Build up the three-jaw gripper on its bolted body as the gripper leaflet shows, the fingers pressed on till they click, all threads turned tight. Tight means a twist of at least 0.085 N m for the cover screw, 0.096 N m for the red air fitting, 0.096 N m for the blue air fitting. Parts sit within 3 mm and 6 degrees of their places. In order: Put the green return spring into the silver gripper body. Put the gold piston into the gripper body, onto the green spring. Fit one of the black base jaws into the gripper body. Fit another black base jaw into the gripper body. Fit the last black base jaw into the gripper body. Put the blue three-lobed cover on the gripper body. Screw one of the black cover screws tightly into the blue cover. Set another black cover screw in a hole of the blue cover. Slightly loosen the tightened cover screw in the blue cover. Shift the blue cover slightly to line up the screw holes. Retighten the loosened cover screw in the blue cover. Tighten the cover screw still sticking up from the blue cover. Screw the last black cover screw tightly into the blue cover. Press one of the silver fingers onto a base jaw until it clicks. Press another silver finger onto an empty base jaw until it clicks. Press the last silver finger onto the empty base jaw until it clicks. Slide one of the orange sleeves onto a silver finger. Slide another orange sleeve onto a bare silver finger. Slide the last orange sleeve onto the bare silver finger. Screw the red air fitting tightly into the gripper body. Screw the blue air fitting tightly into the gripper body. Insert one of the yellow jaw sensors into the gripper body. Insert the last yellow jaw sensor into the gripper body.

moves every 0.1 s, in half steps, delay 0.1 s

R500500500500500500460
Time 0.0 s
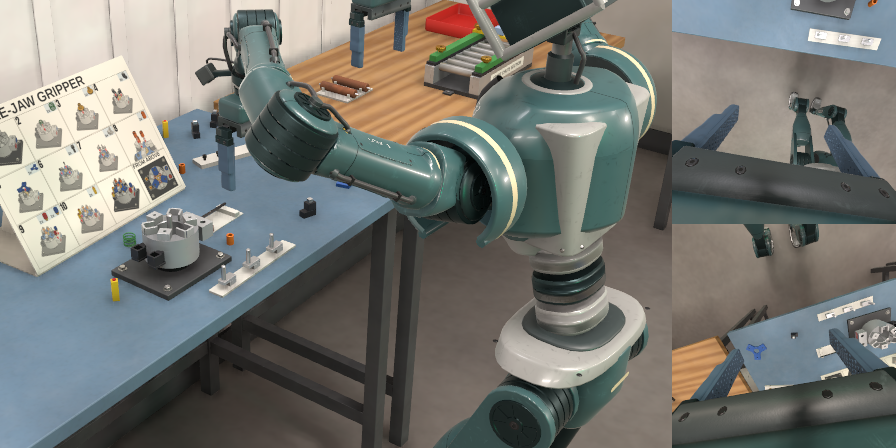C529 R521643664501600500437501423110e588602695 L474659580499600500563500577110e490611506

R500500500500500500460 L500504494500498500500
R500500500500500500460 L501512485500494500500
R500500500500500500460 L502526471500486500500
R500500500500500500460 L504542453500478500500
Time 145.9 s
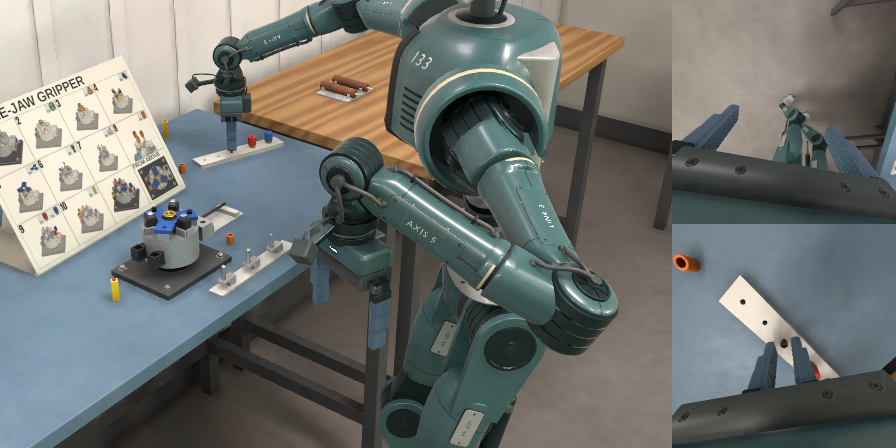C529 R445730753500600500486500599019e512642740 L507677511501600500441500581110e572654487

hold
hold
hold
R500498500500498500488
hold
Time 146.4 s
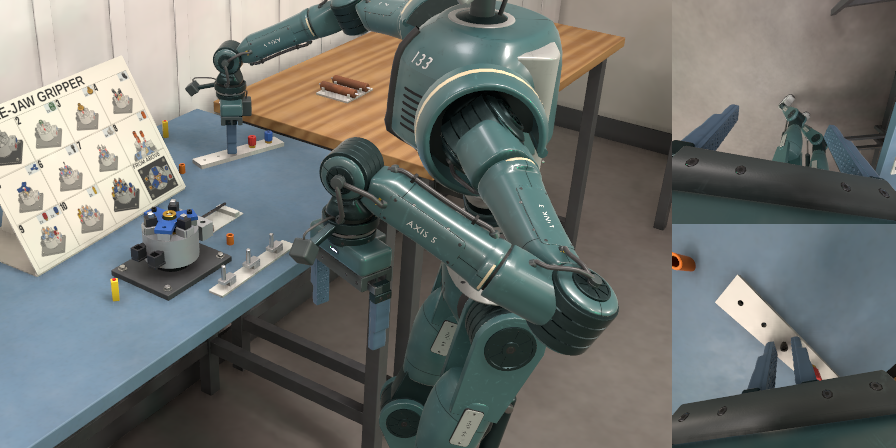C529 R445731753500600500486500599019e512643740 L507677511501600500441500581110e572654487

R500500500500500500500
hold
hold
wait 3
R500490500
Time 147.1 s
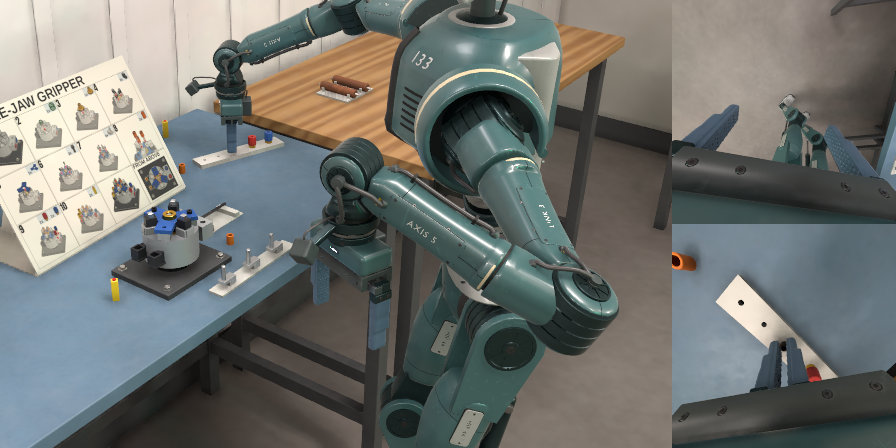C529 R445731753500600500486500599008e512643740 L507677511501600500441500581110e572654487

R500476500
R498454499
R499434496500498500500
R497420472500488500500
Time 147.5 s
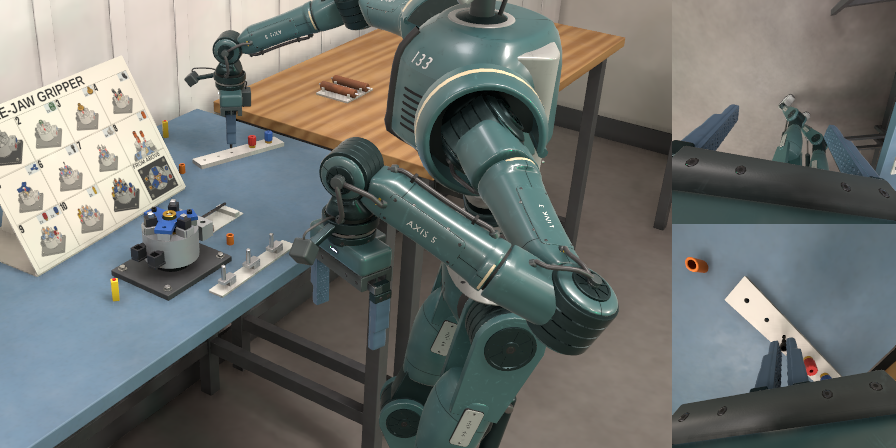C529 R444723753500600500485500599008e513641741 L507677511501600500441500581110e572654487

R494416443500478500500
R491420416500468500500
R489428403500460500500
R488438394501456498500e484474492 Le500500500
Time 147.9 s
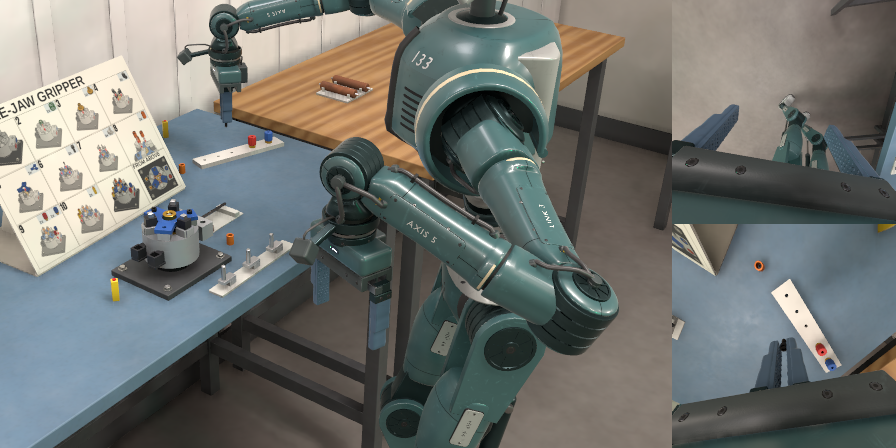C529 R443706739499600500467499594008e517634744 L507677511501600500441500581110e572654487

R487446392499456497500
R487458385498454499500
R487472383500452500500
R487484379500452500500
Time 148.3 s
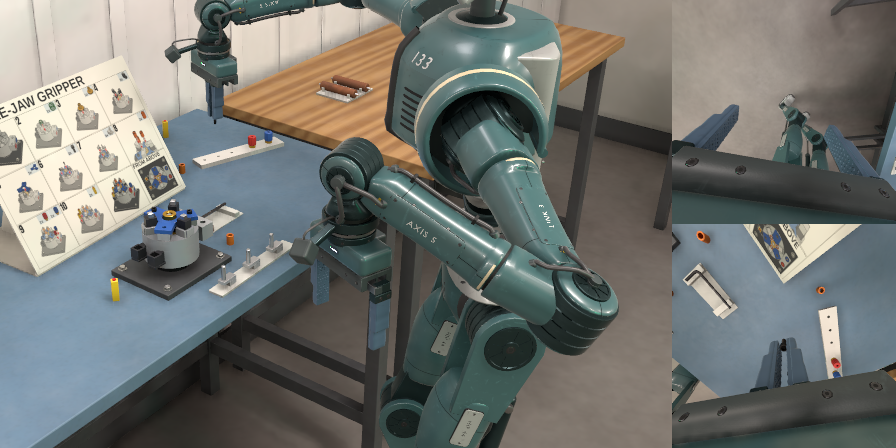C529 R440694712499600501433499574008e510630740 L507677511501600500441500581110e571654487

R486492376498450499500
R486500376498450499500e444490455
R486500376500450500500
R488500377500450500500
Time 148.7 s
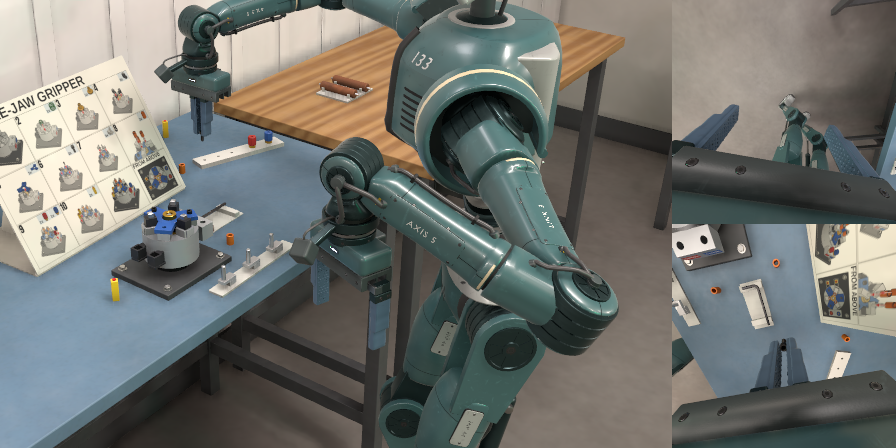C529 R437693685500600500410499544008e497628730 L507677511501600500441500581110e571654487

R488500377500450500500
R485500378497450501500
R485500378497450501500
R487502379500452500500
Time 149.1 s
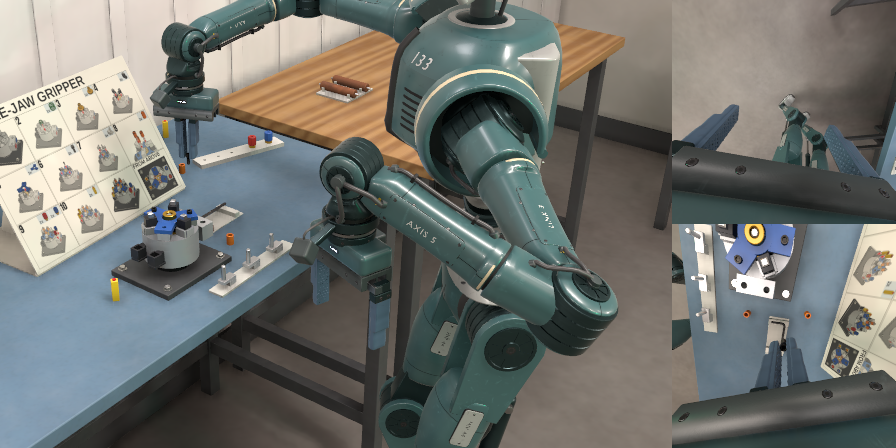C529 R434693658499600500400499507008e485629714 L507677511501600500441500581110e571654487

R488504377500450500500
R486510381499452502500
R488514388499454502500
R490516406499462502500
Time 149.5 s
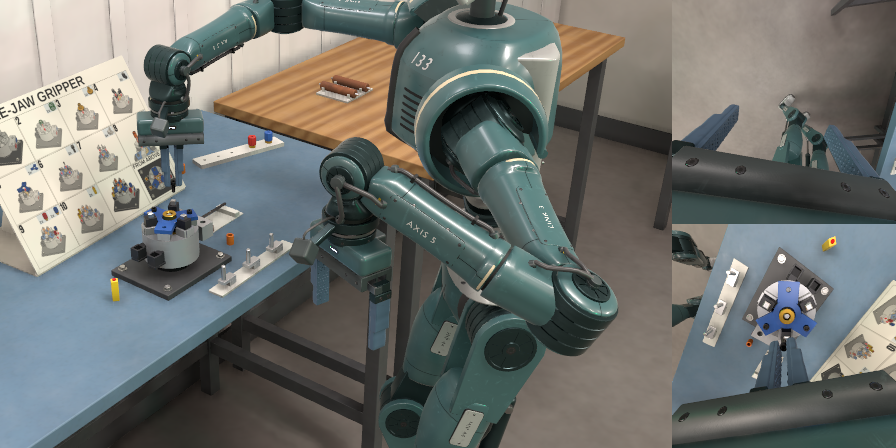C529 R432695635499600500403499475008e477630698 L507677511501600500441500581110e571654487

R492520425498470499500
R494520456498482499500
R496520480499492502500
hold
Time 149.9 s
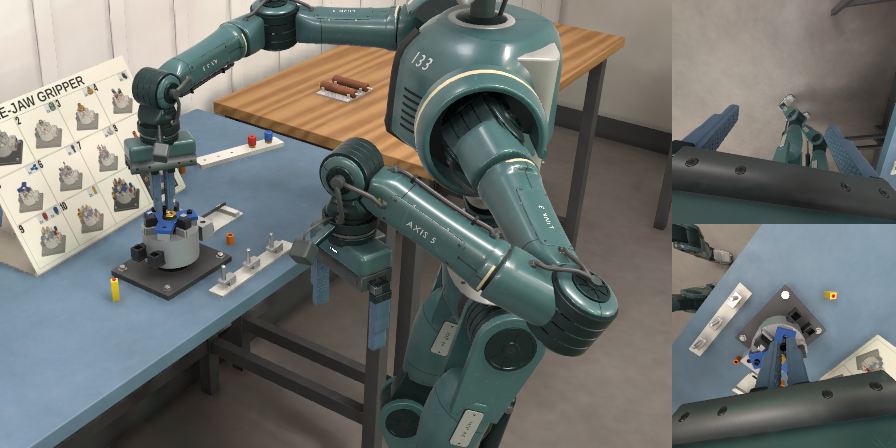C529 R431699621500600499410500457008e474634683 L507677510501600500441500581110e571654487

R500504500
hold
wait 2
R499504502501500498500
R499508502
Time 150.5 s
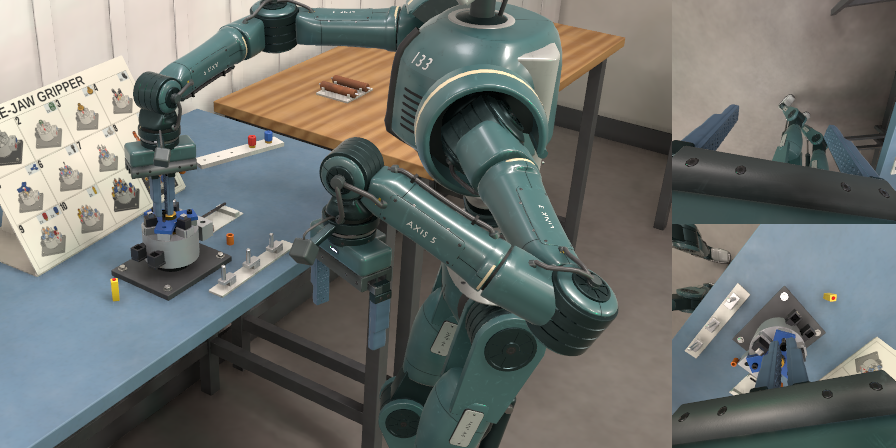C529 R430700621499600499410499457008e474635683 L507677511501600500441500581110e571654487

R499510502503500499500
R499508504
R498508506
R498510506
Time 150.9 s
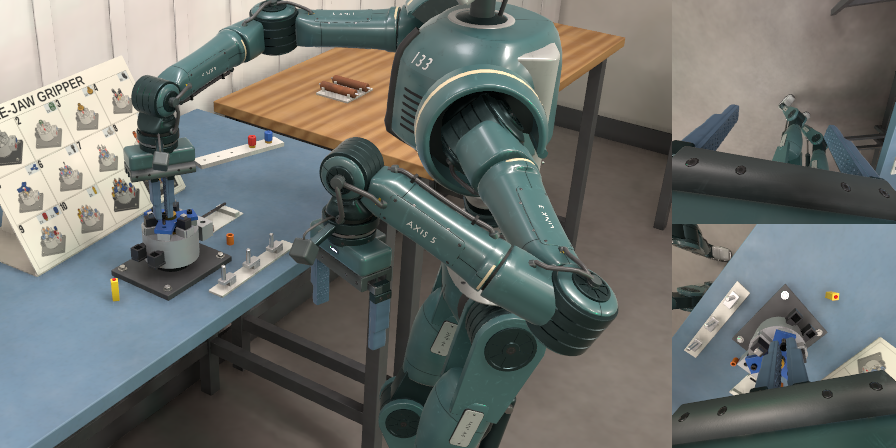C529 R430702621500600500410500457008e474635682 L507677511501600500441500581110e571654487

R498510506
R500510506
R501508504
R499508504
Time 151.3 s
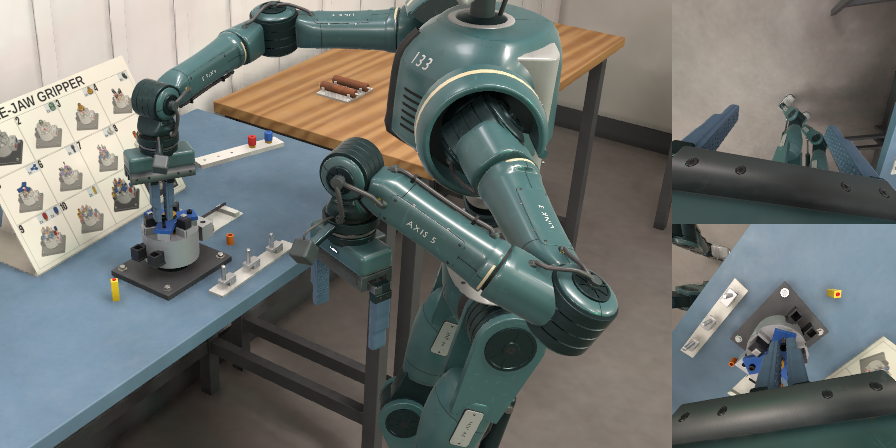C529 R430704623500600500410500457008e474637683 L507677511501600500441500581110e571654487

R499510502
R500510500
R501506498
R501504498
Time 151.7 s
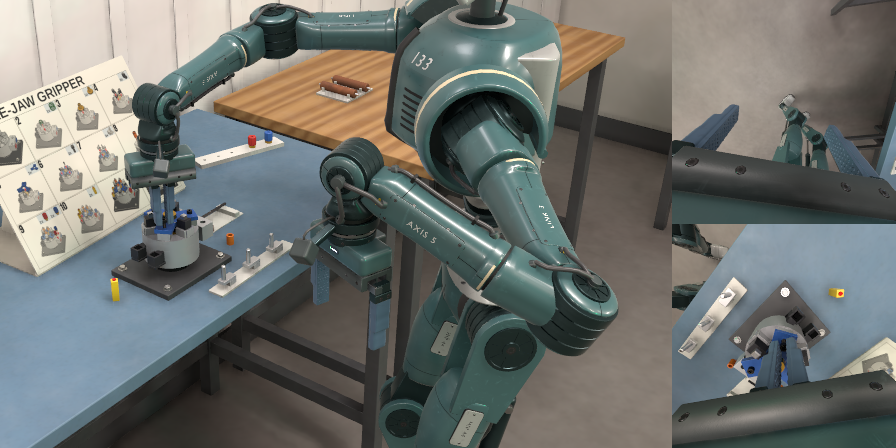C529 R430706623500600500410500457008e474637683 L507677511501600500441500581110e571654487

R500506500
R500510500
hold
hold
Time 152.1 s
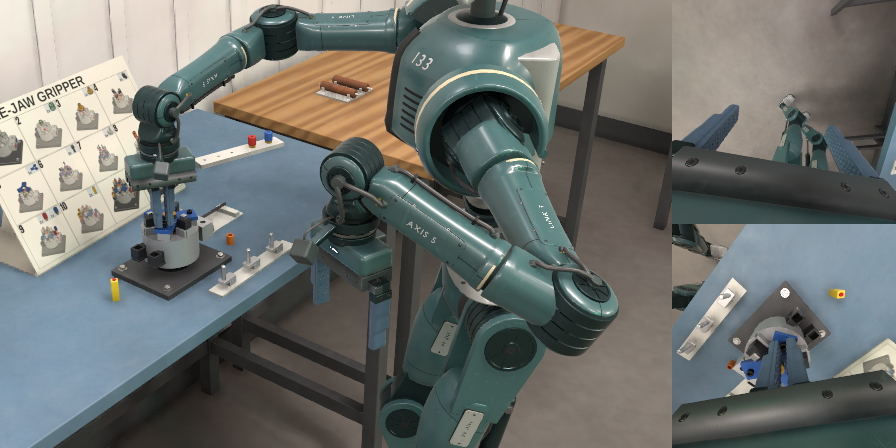C529 R430707623500600500410500457009e474638682 L507677511501600500441500581110e571654487

hold
R500506500500532500500e498494495
R500504500500566500500
R501504498500578500500
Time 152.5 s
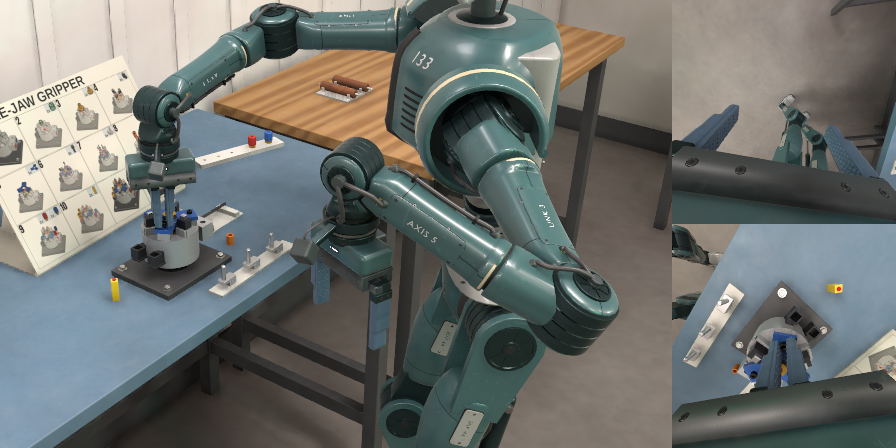C529 R430707623500600500404500472008e474637682 L508677511501600500441500581110e571654487

R501502498500580500500
R499500497500580500500
R499500497500574500500
R499498497500548500500
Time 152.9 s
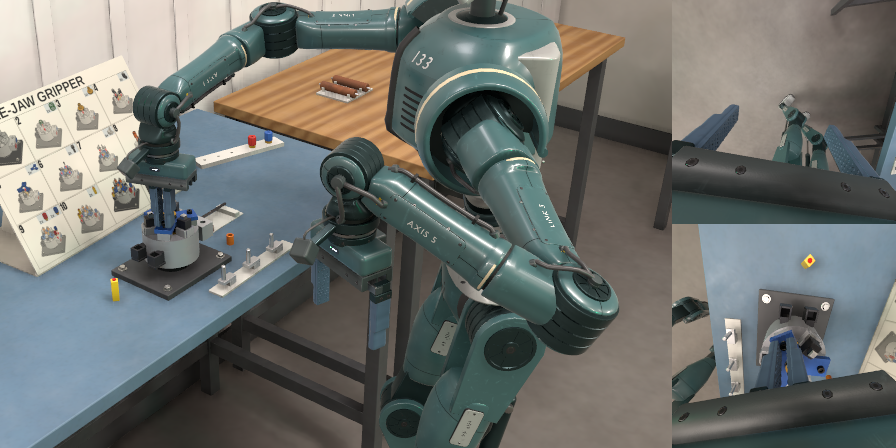C529 R430707623500600501407500536008e474637682 L507677511501600500441500581110e572654487

hold
hold
hold
R499500491500500500505
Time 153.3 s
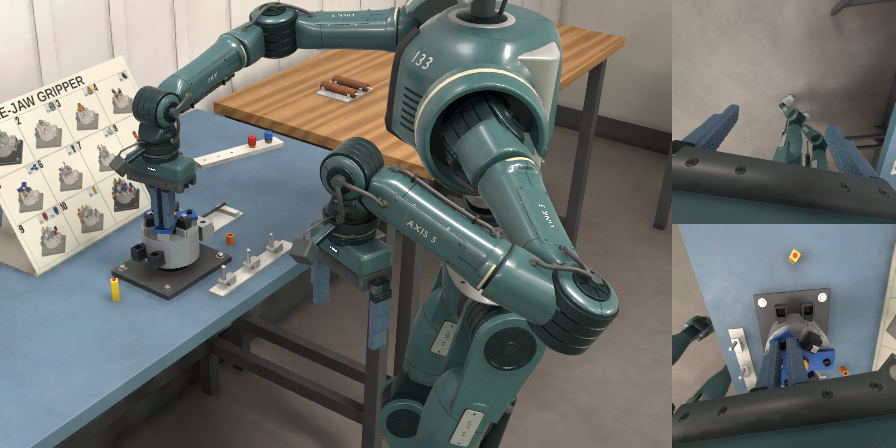C529 R430707623501600501410500543008e474637682 L507677511501600500441500581110e572654487

R498502487
R501502485
R504500489
R513500506
